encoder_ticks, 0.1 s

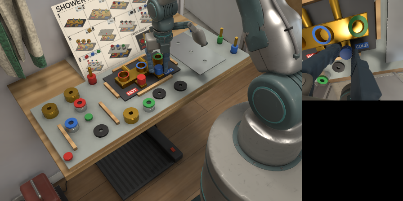R joints 4 37 116 0 28 -157, 511 -30 67, -1 0 -100, -45 -89 0, 35. Torso joints 185. Camera -152 469 773, 57 -38 -73, -58 -81 -4
2088,2468,3367,2049,2364,265,35,185

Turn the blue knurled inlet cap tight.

2085,2471,3360,2035,2366,139,20,185
